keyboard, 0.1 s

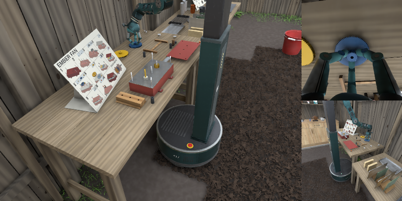R -164 698 1541, -1 100 0, 89 1 45, 23, tips 0 -19 152, 18 10 153, -18 10 152. Base. Camera 1543, -4 64 77, 100 6 0

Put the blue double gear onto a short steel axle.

> r3 x15
